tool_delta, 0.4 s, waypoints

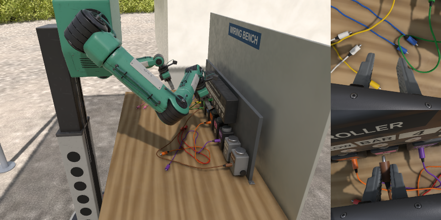R 223 548 1168, 42 91 3, 7 0 -100, 14. L 37 580 1562, 42 91 3, 8 0 -100, 35. Base. Camera 755, -1 44 90, 100 2 0

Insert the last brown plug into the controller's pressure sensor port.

R513498507500501500486 L500500500500500500500 B500500500
